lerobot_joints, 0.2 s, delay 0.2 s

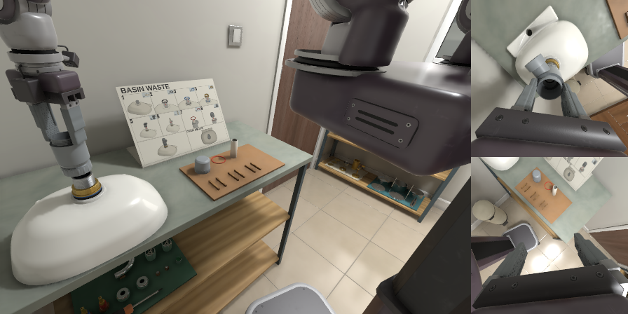R joints 8 -6 15 143 58 27 45, 318 -138 419, 26 35 -90, 94 -31 15, 94. L joints 58 45 24 71 0 39 92, 313 594 258, 0 1 -100, -50 -86 -1, 48. Torso joints 910. Camera -181 443 458, 78 -37 -50, -39 -92 6
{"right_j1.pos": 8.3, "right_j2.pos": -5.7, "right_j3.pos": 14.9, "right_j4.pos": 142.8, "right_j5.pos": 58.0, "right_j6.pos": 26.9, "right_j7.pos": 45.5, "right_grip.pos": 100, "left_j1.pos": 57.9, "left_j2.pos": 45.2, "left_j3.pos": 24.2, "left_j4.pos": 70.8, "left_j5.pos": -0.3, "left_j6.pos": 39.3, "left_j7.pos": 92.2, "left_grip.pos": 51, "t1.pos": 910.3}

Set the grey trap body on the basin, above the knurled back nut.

{"right_j1.pos": 8.1, "right_j2.pos": -5.7, "right_j3.pos": 14.8, "right_j4.pos": 142.9, "right_j5.pos": 58.0, "right_j6.pos": 26.7, "right_j7.pos": 45.7, "right_grip.pos": 100, "left_j1.pos": 57.9, "left_j2.pos": 46.2, "left_j3.pos": 24.2, "left_j4.pos": 70.1, "left_j5.pos": -0.4, "left_j6.pos": 39.1, "left_j7.pos": 92.7, "left_grip.pos": 41, "t1.pos": 910.3}
